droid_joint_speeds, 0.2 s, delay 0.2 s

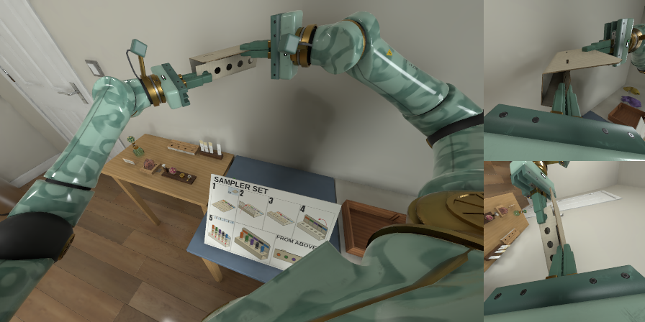R joints 65 75 -36 124 -122 43 -76, 510 -264 611, 86 50 -13, 9 10 99, 1. L joints 70 -3 -42 63 122 -53 123, 562 -173 550, 10 -99 4, -96 -10 -27, 1. Torso joints 437. Base. Head -28 45. Camera 108 -39 697, 62 -33 -71, -47 -88 0

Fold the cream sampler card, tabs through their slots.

[0.00, 0.00, 0.00, 0.00, 0.00, 0.00, 0.00, 1.00, 0.00, 0.00, 0.00, 0.00, 0.00, 0.00, 0.00, 1.00, 0.000, 0.000, 0.000, 0.00, 0.00, 0.00]
